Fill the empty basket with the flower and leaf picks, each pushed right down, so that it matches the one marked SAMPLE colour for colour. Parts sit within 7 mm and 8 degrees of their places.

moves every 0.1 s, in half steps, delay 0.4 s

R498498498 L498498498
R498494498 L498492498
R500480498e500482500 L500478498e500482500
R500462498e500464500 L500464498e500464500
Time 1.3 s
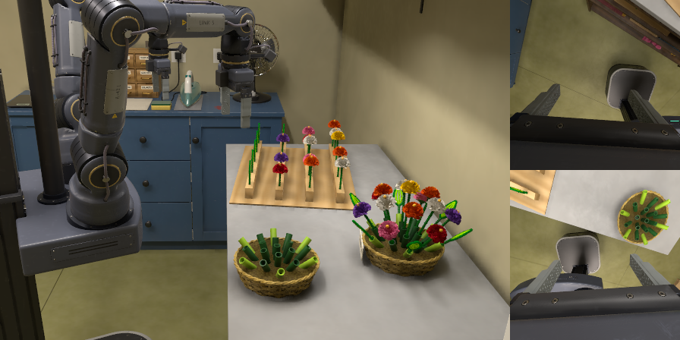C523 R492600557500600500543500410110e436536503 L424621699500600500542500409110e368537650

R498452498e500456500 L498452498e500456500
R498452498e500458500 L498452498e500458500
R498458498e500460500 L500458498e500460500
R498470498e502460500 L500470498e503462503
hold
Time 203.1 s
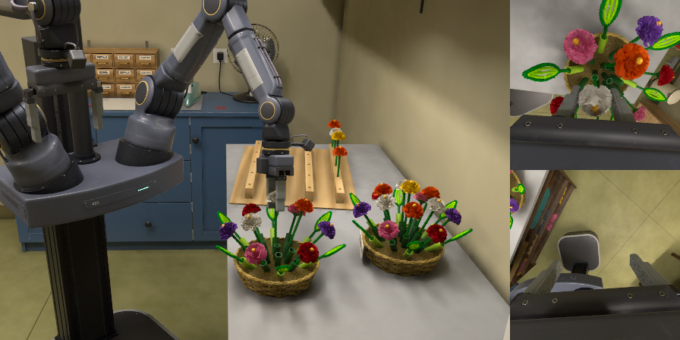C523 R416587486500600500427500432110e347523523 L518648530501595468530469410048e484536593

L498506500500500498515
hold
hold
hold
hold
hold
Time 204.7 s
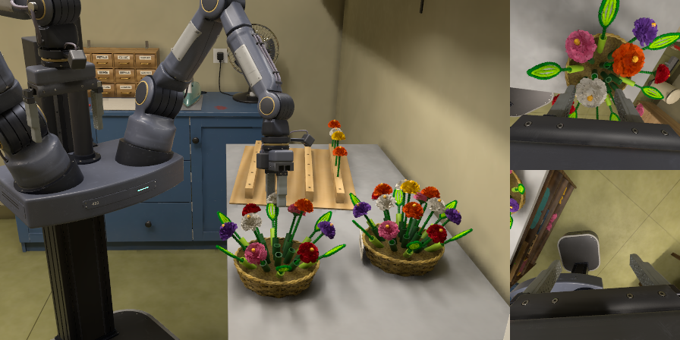C523 R416587486500600500427500432110e347523523 L518641533502595468530469410063e481533598

L547488600513476501500
L548492598512476499500
L548494596512474499500
L550494599515472501500
L548496596515474501500
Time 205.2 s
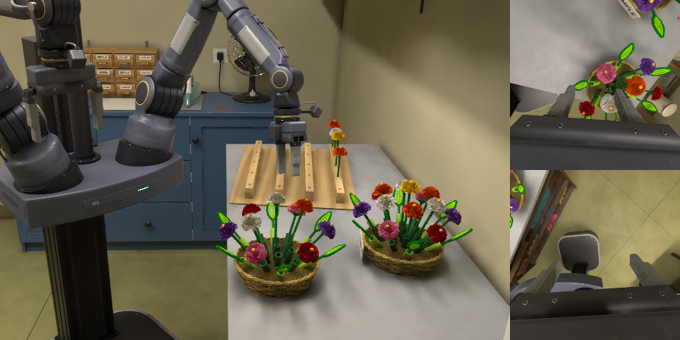C523 R416587486500600500427500432110e347523523 L529633557506597475544475414063e477528611

L548500598514474499500
L548500598514474499500
L548502598513474501500
L550504598512474499500
L548506598514474499500
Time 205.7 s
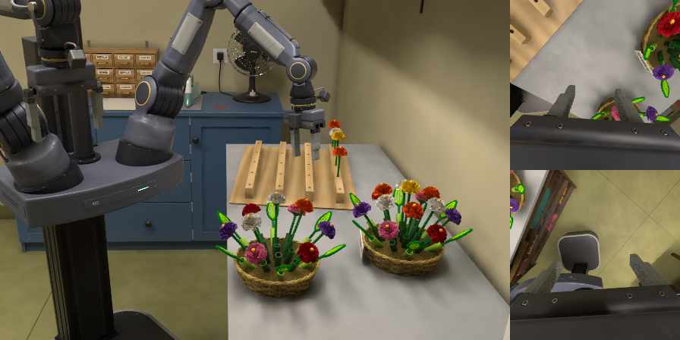C523 R416587486500600500427500432110e347523523 L541632581509599487562484423063e477528614

L548506598514472499500
L548506596512474499500
L548508596512474499500
L548512596514474499500
L547516594514476499500
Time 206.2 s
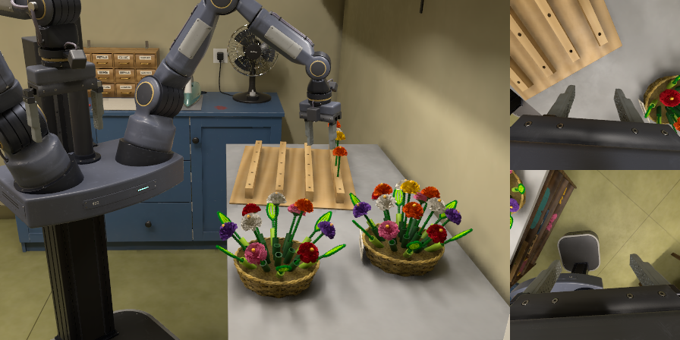C523 R416587486500600500427500432110e347523523 L556633610510599504581494442063e484532613

L544520591510480500500
L541524585508484500500
L531526565
L520528545502496500500
L509516521
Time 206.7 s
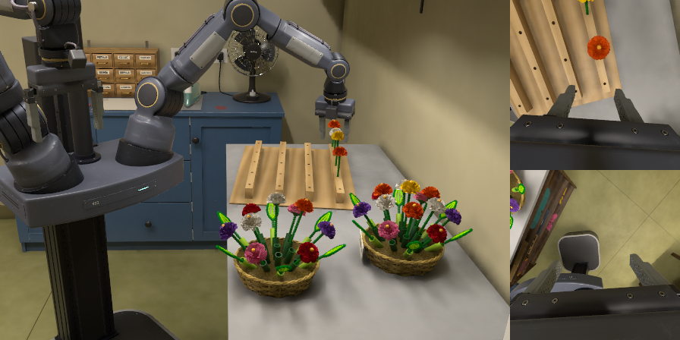C523 R416587486500600500427500432110e347523523 L570637636507598517592500462063e497543613

hold
hold
L496498501
L498502500
L498516502500500498500
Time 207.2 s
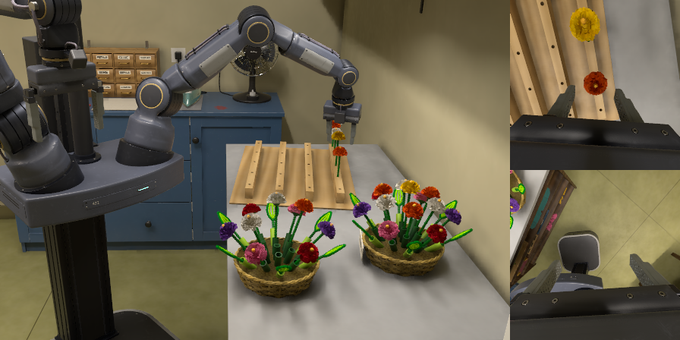C523 R416587486500600500427500432110e347523523 L575643646506598519594501466063e504551616

L501534504501502496500
L502548510
L503552512
L503546512
L501534506
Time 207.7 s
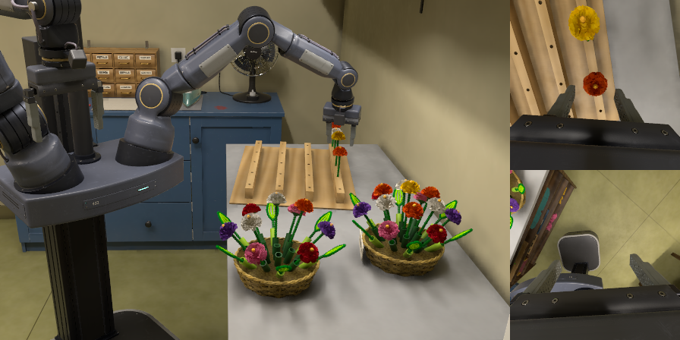C523 R416587486500600500427500432110e347523523 L575647647508598520594500465063e504552616

L499518504
hold
hold
L498498498500500500460
L498498498500500500460
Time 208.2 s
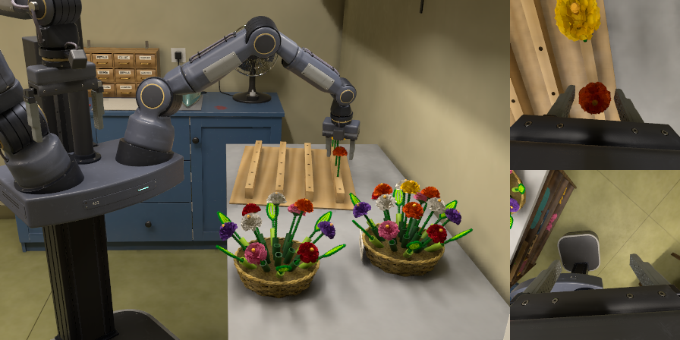C523 R416587486500600500427500432110e347523523 L576658649508598520594499465063e508558617

L498498500500500500460
hold
L496498501500500500460
L496498501500500500490
L496498501500500500490
L496498501500500500490
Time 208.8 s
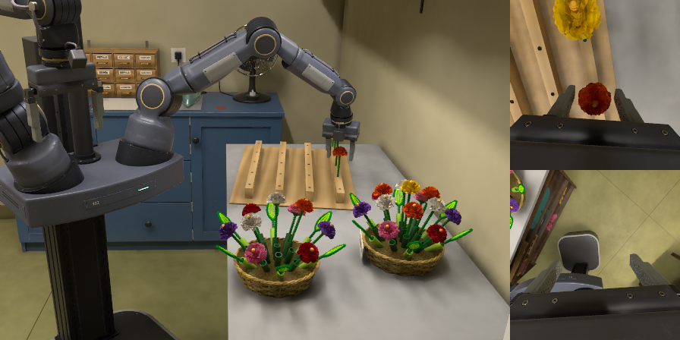C523 R416587486500600500427500432110e347523523 L576658649508598520594499465059e509558617

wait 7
L496496499
hold
hold
hold
L496476501
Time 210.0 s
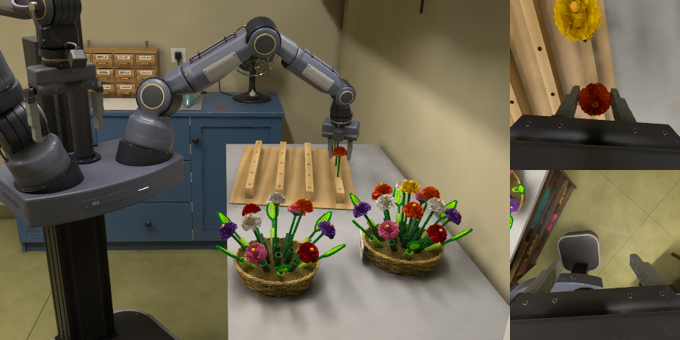C523 R416587486500600500427500432110e347523523 L576658649509598520594499465048e508558617

L496452499
L492426493
L486416485
L469422462
L451436437500502498500
L442448421499504496500
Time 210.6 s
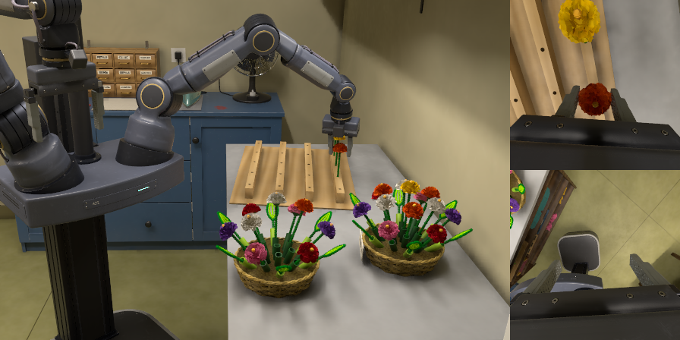C523 R416587486500600500427500432110e347523523 L576651649508598520594499465048e505553617

L439454419497506497500
L437458418497508497500
L437462418499508494500e429450505
L437466418499508494500
L438466415497508495500
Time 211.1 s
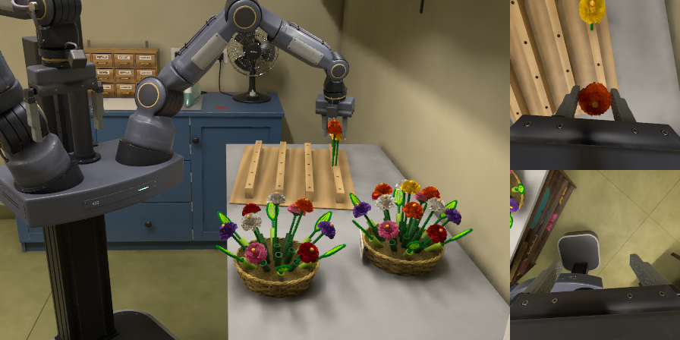C523 R416587486500600500427500432110e347523523 L567635636510598519593497463048e493540613

L436468416497508495500
L436470416499508494500
L436470414499508494500
L436472416497506495500
L436474416497508495500
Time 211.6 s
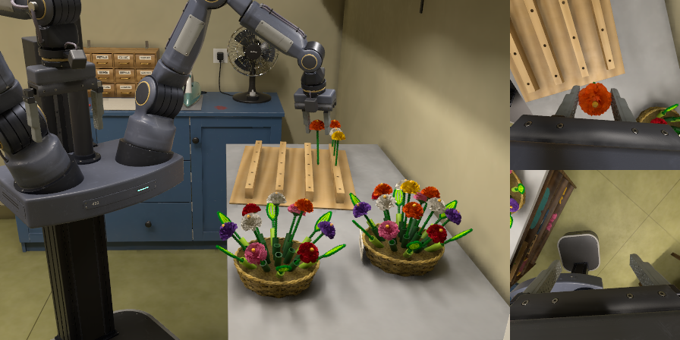C523 R416587486500600500427500432110e347523523 L549624611518597516589491456048e471525615

L438476415499508494500
L438476411498508492500
L438478413499508494500
L436480414497508495500
L438482413497508495500
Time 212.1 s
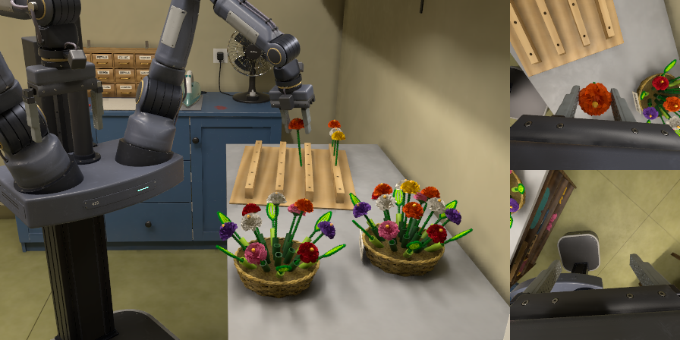C523 R416587486500600500427500432110e347523523 L532617588525596513585485450048e461521620

L438484411497508495500
L437486409498508492500
L441490410498508492500
L441494409497510495500
L443502408497510495500
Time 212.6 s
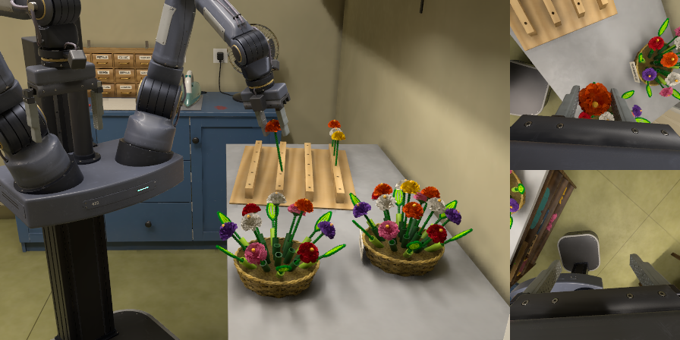C523 R416587486500600500427500432110e347523523 L515611564532594509580478444048e457520615

L447512409496508493500
L464538422496508493500
L484564438497508495500
L508586461497506497500
L522592481497504497500
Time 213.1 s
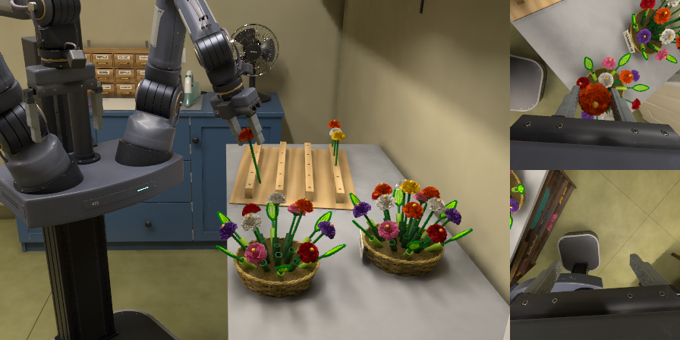C523 R416587486500600500427500432110e347523523 L500610538538592505574472438048e451521598

L525578492
L518556496
L510530500500502500500
hold
hold
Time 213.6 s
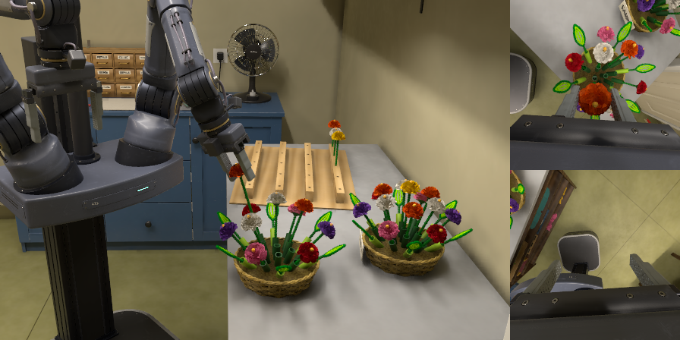C523 R416587485500600500427500432110e347523523 L499630525543590501569468435048e450528579

L501498504
hold
hold
L501498504
L503500503
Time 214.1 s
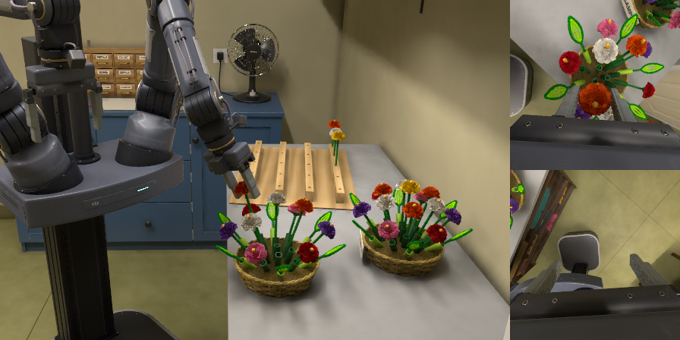C523 R416587486500600500427500432110e347523523 L501636525543590501568468434048e451529576

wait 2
L498498502
hold
L503502503
L509508502498498502500
L511516502
L510524500
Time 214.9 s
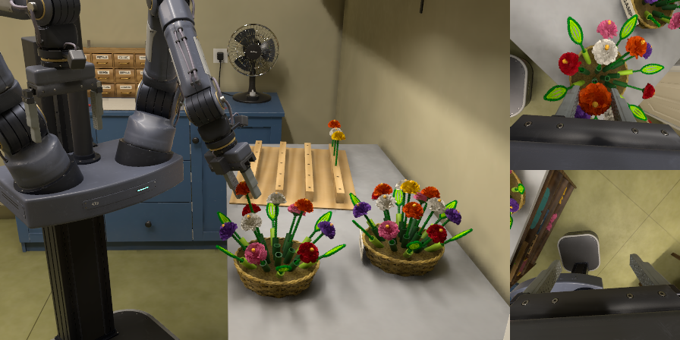C523 R416587486500600500427500432110e347523523 L502636525543590501568468434048e451529576

L510532498
L509534496
L510530498
L508526498
L504518499
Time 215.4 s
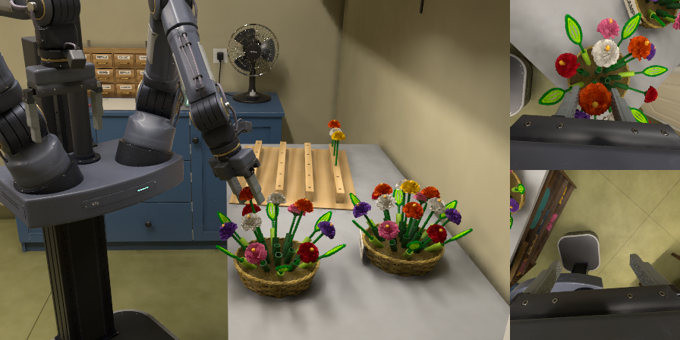C523 R416587486500600500427500432110e347523523 L504641524542591501569469435048e453532572

hold
hold
L502506502
hold
L502506502500500500514
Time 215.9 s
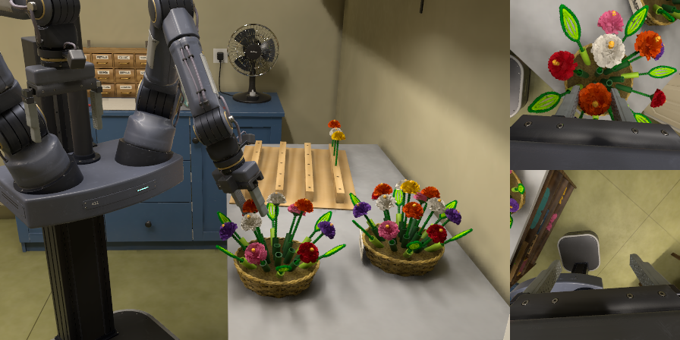C523 R415587486500600500427500432110e347523523 L506647524542591501569468435048e454535568

hold
hold
hold
hold
hold
hold
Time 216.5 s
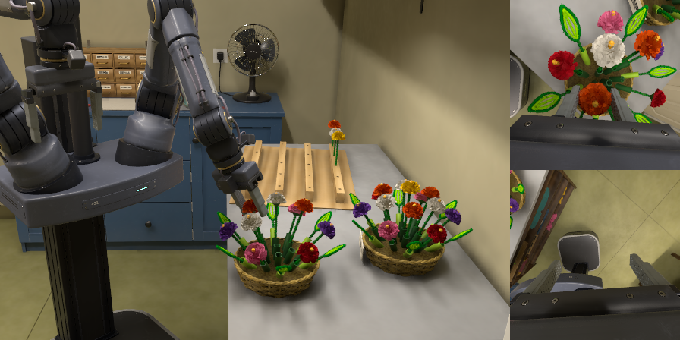C523 R415587486500600500427500432110e347523523 L506647523542591501569469435048e454535568

hold
hold
hold
L490478502
L481456506
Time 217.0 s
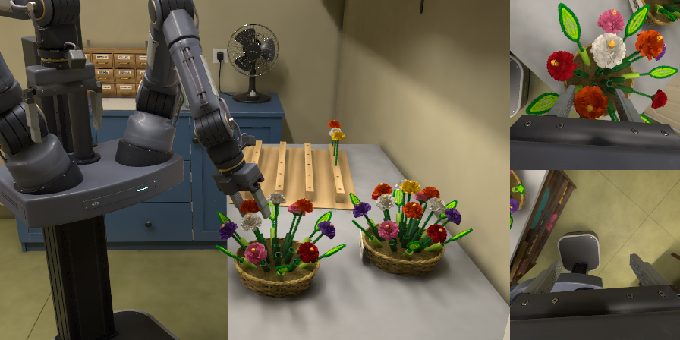C523 R416587486500600500427500432110e347523523 L506648524542591501569469435062e454536567

L487440523
L502438545
L526452570502500502500
L546470586
L558480596504502501500
L556484596505502503500
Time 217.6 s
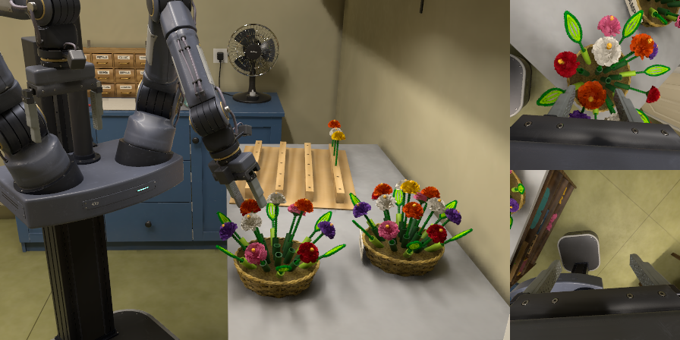C523 R415587485500600500427500432110e347523523 L504638527542591501569468435062e452529578

L556486596507502503500
L556488594507502503500
L554490595507502503500
L554492597507500503500
L552494599506500501500
